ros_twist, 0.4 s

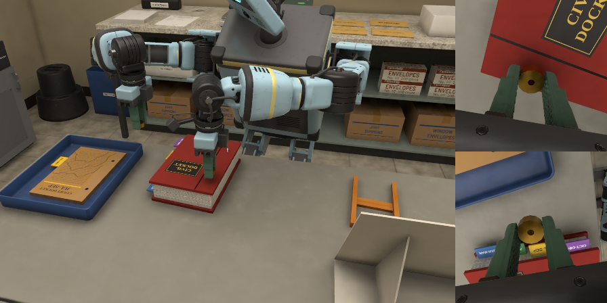R 478 -284 140, 0 0 -100, -100 -5 0, 25. L 567 -31 94, 1 0 -100, -98 -19 -1, 26. Base. Camera 1272 280 632, -79 -30 -53, -35 94 -1

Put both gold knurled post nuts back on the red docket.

right_twist: {linear: {x: 0.000, y: 0.000, z: 0.000}, angular: {x: 0.00, y: 0.00, z: 0.00}}
right_gripper: {position: 0.000}
left_twist: {linear: {x: -0.002, y: 0.000, z: -0.023}, angular: {x: 0.00, y: 0.00, z: 0.00}}
left_gripper: {position: 0.000}
cmd_vel: {linear: {x: 0.000, y: 0.000}, angular: {z: 0.000}}
